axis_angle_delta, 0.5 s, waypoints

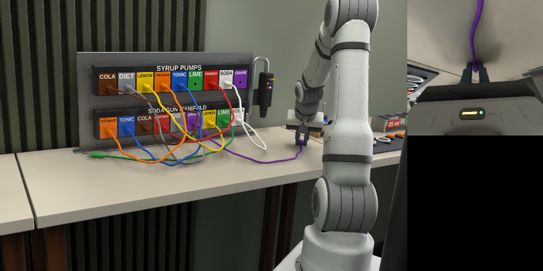R 340 -471 15, 20 -47 -86, 92 39 0, 14. Base. Camera -145 845 421, 53 -80 -28, -82 -57 5

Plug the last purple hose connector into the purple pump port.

position: 7.1 7.4 14.4; rotation: -0.02 -0.01 1.00 24.8; gripper: 0.0
base: 0.0 0.0 0.0
